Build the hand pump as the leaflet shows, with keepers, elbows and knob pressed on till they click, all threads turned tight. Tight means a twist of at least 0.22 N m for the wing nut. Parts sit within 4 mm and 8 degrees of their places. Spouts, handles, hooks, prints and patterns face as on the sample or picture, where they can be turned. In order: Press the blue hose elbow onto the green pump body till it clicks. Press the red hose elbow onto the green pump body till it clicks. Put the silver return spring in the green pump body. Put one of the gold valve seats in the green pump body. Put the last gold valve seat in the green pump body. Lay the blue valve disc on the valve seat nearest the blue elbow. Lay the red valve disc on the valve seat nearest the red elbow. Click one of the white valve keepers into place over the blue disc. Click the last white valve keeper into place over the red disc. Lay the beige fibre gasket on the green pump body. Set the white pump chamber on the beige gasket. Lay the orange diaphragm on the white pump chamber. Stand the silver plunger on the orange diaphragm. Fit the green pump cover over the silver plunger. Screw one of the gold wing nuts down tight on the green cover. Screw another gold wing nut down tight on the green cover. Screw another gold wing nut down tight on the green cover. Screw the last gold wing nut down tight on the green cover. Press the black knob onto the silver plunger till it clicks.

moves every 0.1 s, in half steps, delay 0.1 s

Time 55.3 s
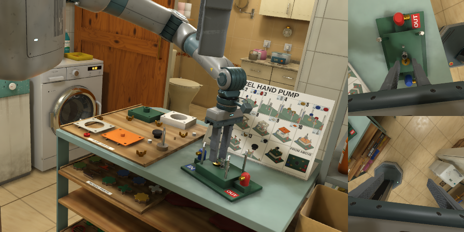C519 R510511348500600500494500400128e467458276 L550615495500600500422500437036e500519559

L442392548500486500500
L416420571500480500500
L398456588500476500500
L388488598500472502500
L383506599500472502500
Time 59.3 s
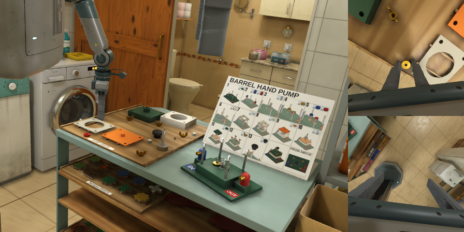C519 R510511348500600500494500400128e467457276 L436630594500600500511500401025e403484590

hold
L498496500
L498482498500500500496
L503464495
L519440482500504500500
L537426461500510500500
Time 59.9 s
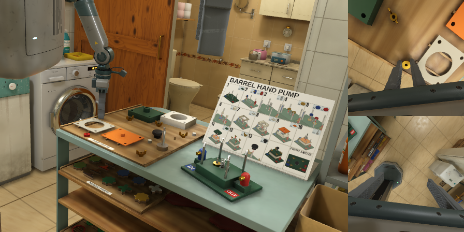C519 R510511348500600500494500400128e467457276 L436627594500600500511500401023e401483589

L567432437500518500500
L591448414500522500500
L610464402500526500500
L616472395500526500500
L618474395498528500500
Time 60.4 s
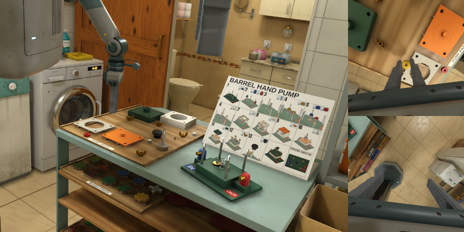C519 R510511348500600500494500400128e467457276 L453615579499600501497501400023e401480589

L616474395498528500500e584548517
L614474395498528498500e589554514
L614474395500528498500
L616474395500528498500
L616472393500526500500
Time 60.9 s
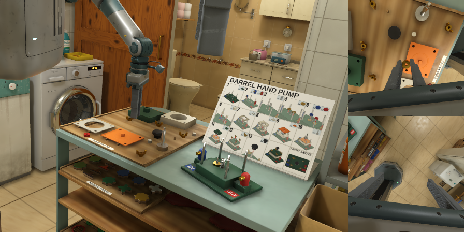C519 R510511348500600500494500400128e467457276 L478610557500600500476500403023e419489592

L618472393500526500500
L616474393500526500500
L616474395498528500500
L616474395498528498500
L614472395498528498500e646530455
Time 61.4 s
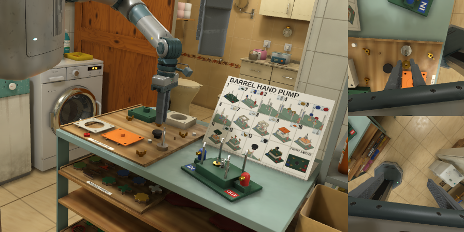C519 R510511348500600500494500400128e467457276 L503605534499600500458500409023e447500590

L614472395500528498500e650524444
L616472393500528500500e648522435
L616474395500528500500e639520429
L616474395500528498500e635514420
L616474395500528498500
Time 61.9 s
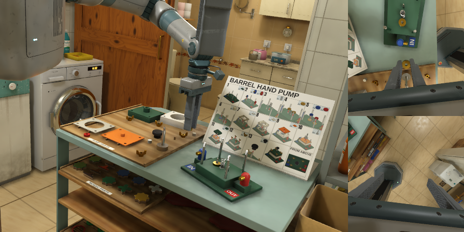C519 R510511348500600500494500400128e467457276 L528599512499600500440500420023e478506579

L614478396500526498500
L609488400500526498500
L596512413498522498500
L580540428498520498500
L554564451498514498500
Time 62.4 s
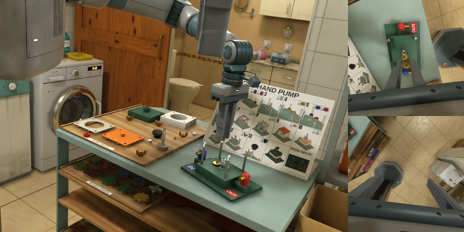C519 R510511348500600500494500400128e467457276 L552598490499600500426500433023e502508559

L534576469
L513572487500504498500
L505558497
L500534500
Le506502491
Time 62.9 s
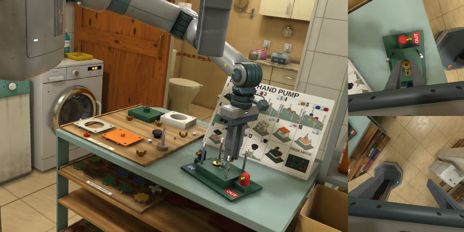C519 R510511348500600500494500400128e467458276 L558612485500600500422500437023e509516549

hold
hold
hold
hold
L497502503
L497508503
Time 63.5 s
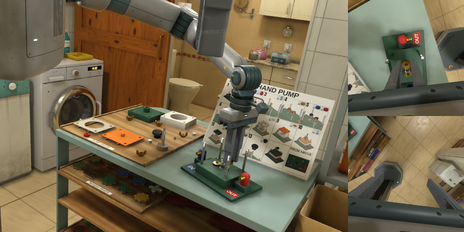C519 R510511348500600500494500400128e467457276 L558613485500600500422500437023e510516549

L497512503
L498512502
L498512500
L498512500
L498512500
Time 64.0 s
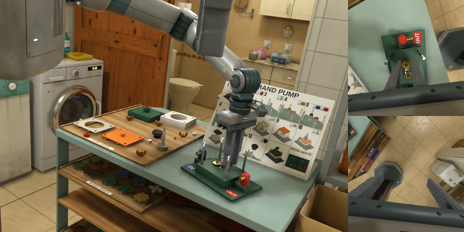C519 R510511348500600500494500400128e467457276 L558616485500600500422500437023e509517549

L498512502
L498512502
L498514502
L498514502
L498514502
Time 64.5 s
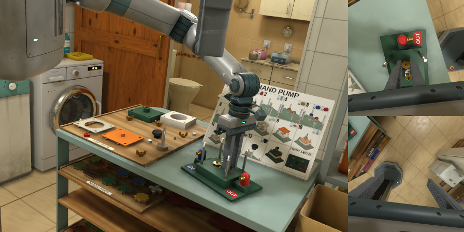C519 R510511348500600500494500400128e467457276 L558619485500600500422500437023e509519548

L498512502
L498510502
L498506502
L498498502
hold
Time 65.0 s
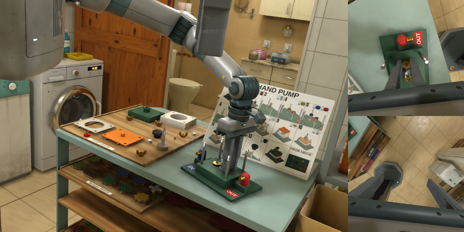C519 R510511348500600500494500400128e467457276 L558621485500600500422500437023e509520547

hold
hold
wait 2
L498498502500500500513
hold
hold
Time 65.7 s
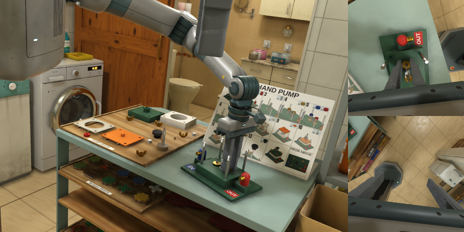C519 R510511348500600500494500400128e467457276 L558621485500600500422500437032e509520547

hold
L498494500
L498480500
L498458502
L494426509
L488400524500498500500
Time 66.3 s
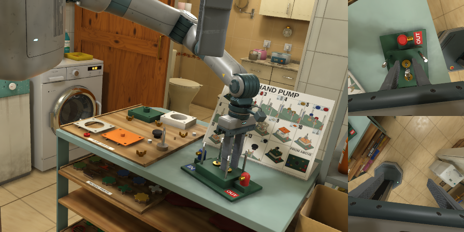C519 R510511348500600500494500400128e467457276 L558618485500600500422500437036e509519548

L475390556
L462402588500496502500
L448432620500494502500
L440464638500492502500e408466590
L436490648502492502500e396474589
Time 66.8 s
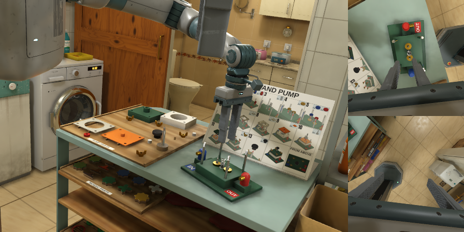C519 R510511348500600500494500400128e467458276 L553598497501600500424500436036e500508562

L435502649500492500500e392480580
L435506649500492500500e389480573
L437506650500492500500
L435506649502492500500
L435506649502492500500
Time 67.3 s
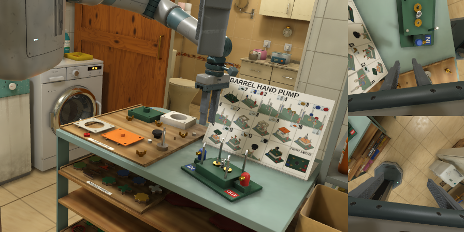C519 R510511348500600500494500400128e467458276 L540598529500600500428500431036e476503580

L435506649502492500500
L435506649500492500500
L435506649500492500500
L434506647500492500500
L432506647502494500500
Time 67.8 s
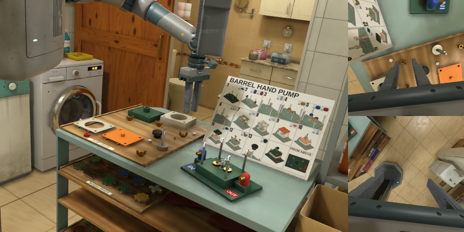C519 R510511348500600500494500400128e467458276 L527600562500600499432500427036e453499589

L430506646502494500500
L428506646502492500500
L426504645500492500500
L425504643500492500500
L423504642502492500500
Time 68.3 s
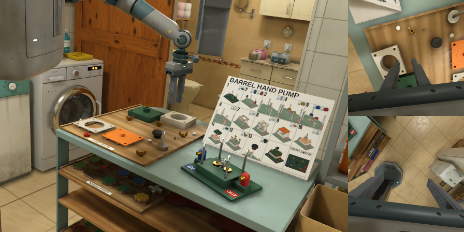C519 R510511348500600500494500400128e467458276 L513602593500600499436499423036e437495592

L423506642502492500500
L425506643502492500500
L425510641502492498500
L428518636502494498500
L434538618502494500500
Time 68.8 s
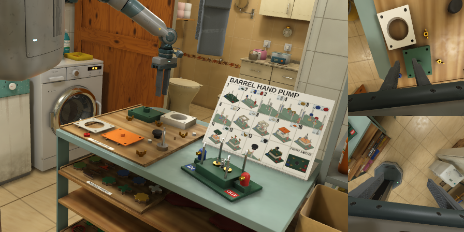C519 R510511348500600500494500400128e467458276 L497603624500600499440499420036e431493592

L447560599
L461580571502496500500
L475588546e576556489
L486576524e567548486
L493556511
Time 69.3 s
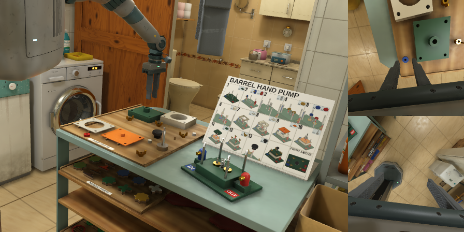C519 R510511348500600500494500400128e467458276 L487617644500600499443499418036e441501591

L497530503
hold
hold
hold
hold
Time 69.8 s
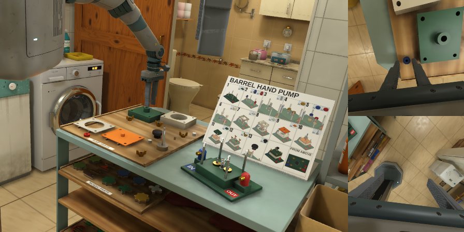C519 R510511348500600500494500400128e467458276 L486624646500600500443500418036e448506590

hold
hold
L499496496
L499494494
hold
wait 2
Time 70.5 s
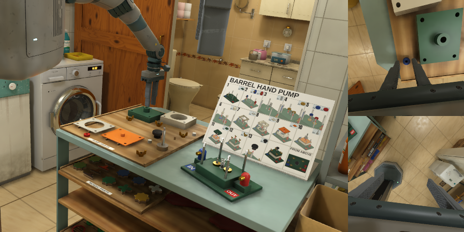C519 R510511348500600500494500400128e467458276 L486624645500600500443500418036e447505590

L498500500
L496510499
L492520498
L492528498
L495526497
L498518498
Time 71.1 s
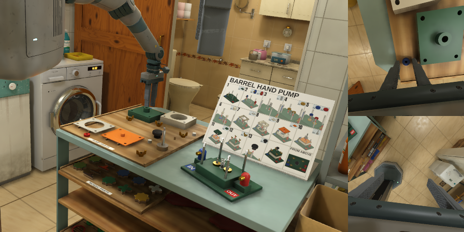C519 R510511348500600500494500400128e467458276 L486627646500600500443500418036e449508589

L498508498500500500482
hold
hold
hold
L498494500
L498480500502500500495
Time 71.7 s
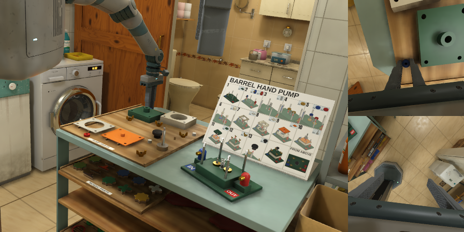C519 R510511348500600500494500400128e467458276 L486630645500600500443499418022e451510588

L498464498
L502442490
L507430477
L521436451498502498500
L537452420498504500500
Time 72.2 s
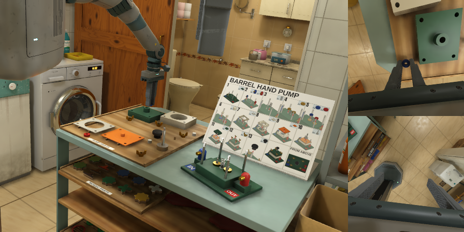C519 R510511348500600500494500400128e467458276 L486623645499600501443500418022e445503590

L553466391498506500500
L566472373500508500500
L570472364500508500500
L570472362498508500500
L570472362498508500500
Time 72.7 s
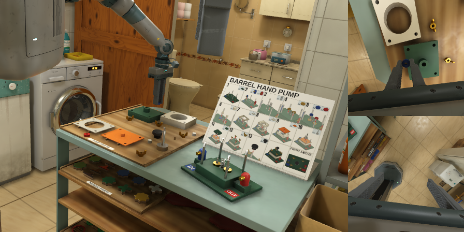C519 R510511348500600500494500400128e467458276 L497615623500600501440500420022e436497592

L570474362498508500500
L569474360498508500500
L567474359498508500500
L565472359498508500500
L565472359500508500500
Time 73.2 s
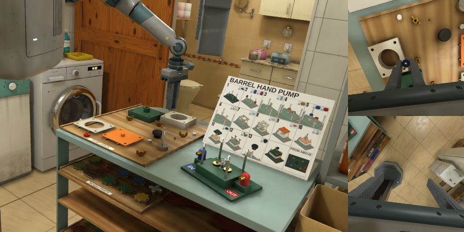C519 R510511348500600500494500400128e467458276 L512610594500600500435500424022e440497592

L561472358500508500500e568512489
L559474356500508500500e577508485
L555474355500508500500
L553472354498508500500
L552472354498508500500
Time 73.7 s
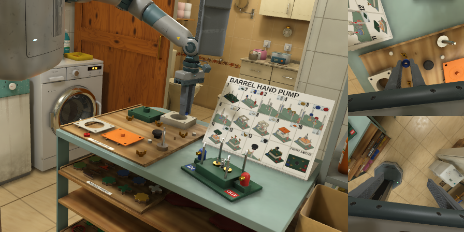C519 R510511348500600500494500400128e467458276 L525604564500600500431500428022e453499589

L550474353498508500500
L550474353500508500500
L550474353500506500500e612508447
L552472354500508500500e611504443
L551474356498508500500e613504433
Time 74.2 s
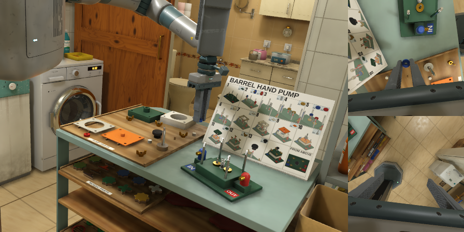C519 R510511348500600500494500400128e467458276 L537599533500600500427500432022e474501581

L549474355498508500500e611508427
L546478361498506500500e608506420
L539494380500506500500
L532516405
L520542439500504498500
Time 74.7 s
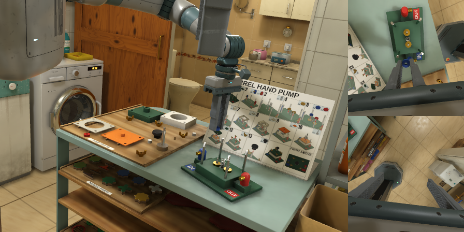C519 R510511348500600500494500400128e467457276 L547595503499600500423500436022e496502566

L509558467498502498500
L502566490
L498566500
L498558502
L498546500
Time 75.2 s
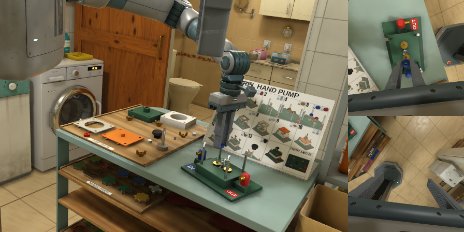C519 R510511348500600500494500400128e467457276 L550606495500600500422500437022e503509559

L498528500
L498512500
hold
hold
hold
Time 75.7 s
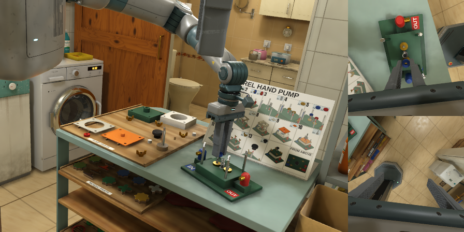C519 R510511348500600500494500400128e467457276 L550613495500600500422500437022e503512558

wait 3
L498500502
hold
hold
L498500502
L498504502
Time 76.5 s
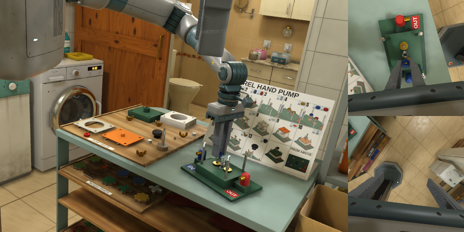C519 R510511348500600500494500400128e467457276 L550613495500600500422500437022e503512558

L498508502
L496512501
L498512502
L498512502
L498512500
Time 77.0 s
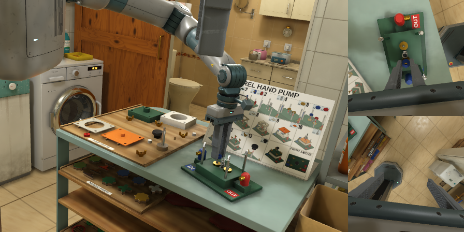C519 R510511348500600500494500400128e467457276 L550615495500600500422500437022e503514558

L498512500
L498512500
L498512500
L498512500
L498512502
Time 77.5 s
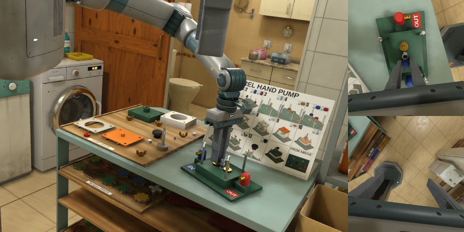C519 R510511348500600500494500400128e467457276 L550618495500600500422500437022e503515557

L498510502
hold
hold
hold
L498498500500500500512
hold
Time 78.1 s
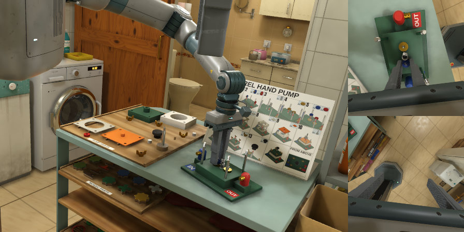C519 R510511348500600500494500400128e467457276 L550620495500600500422500437022e503516557

hold
hold
L498490500
L498476500e504484501
L498448502e503468507
L498414502
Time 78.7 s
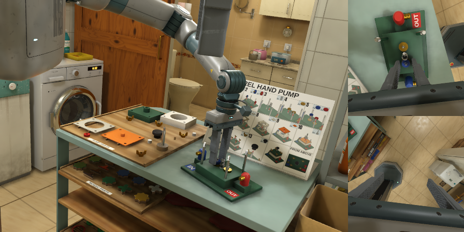C519 R510511348500600500494500400128e467457276 L550619495500600500422500437034e503515557

L496390501
L491376502500502500500
L475390509500506500504
L452420520502512500500
L423462534502518502500
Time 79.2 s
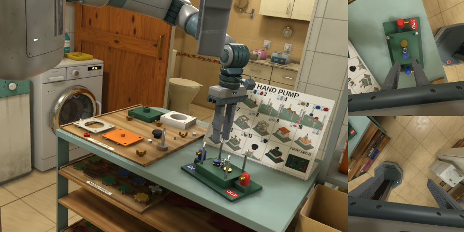C519 R510511348500600500494500400128e467457276 L549598495501600500422500438034e501505562

L396498544500524502500e434490555
L375520554500528502500
L364530557500530500500
L360534559500532500500
L360536559500532502500
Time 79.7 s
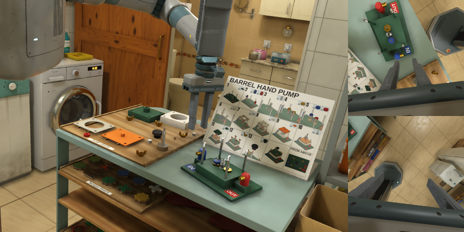C519 R510511348500600500494500400128e467457276 L528596505500600500412500452038e486502574

L360536557500532502500
L362534557500532502500
L362534557500532500500
L362532557500532500500
L360534559500532500500
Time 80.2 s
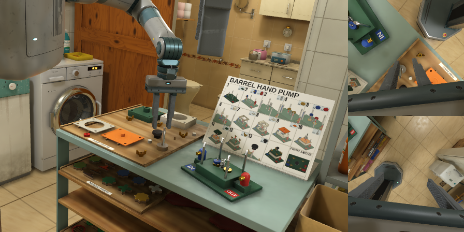C519 R510511348500600500494500400128e467457276 L499603517500600500403500474038e461503586

L362534559502532502500
L362534559502532502500
L362534557500532502500e383462510
L362532557500534500500e382456506
L360534557500532500500e388458504
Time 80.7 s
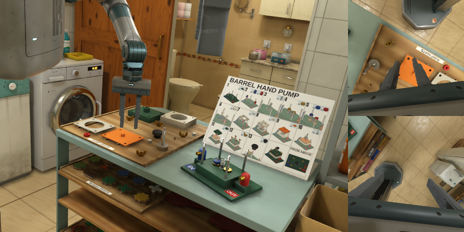C519 R510511348500600500494500400128e467457276 L470611530500600500400500498038e435497592

L361532555500532500500
L363532553500530500500
L379530546500528500500
L401526539500524502500
L430526527502516502500
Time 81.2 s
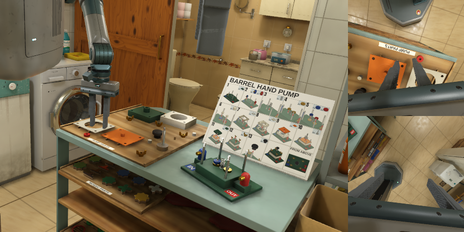C519 R510511348500600500494500400128e467458276 L441618542501600500402501521038e414487592

L462530516
L483528504500504500500
L496518501
L498506500500500500500
L498500500
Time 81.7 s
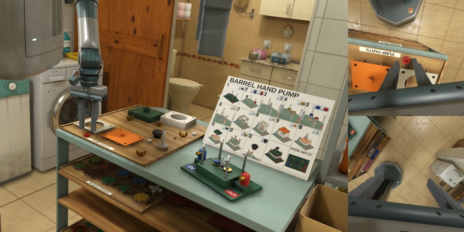C519 R510511348500600500494500400128e467458276 L432624546500600500404500529038e414488592

hold
hold
L497510497e496514501
L497522497e498526502
L496528499e505528503
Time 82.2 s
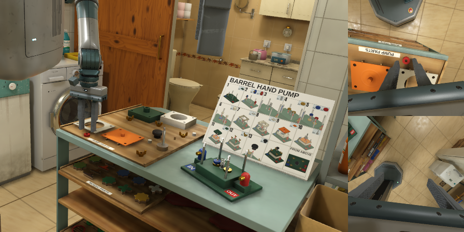C519 R510511348500600500494500400128e467458276 L432625546500600500404500529038e414488592

L498524502500500502500e518522502
L500514502
L500508500500500502480
hold
hold
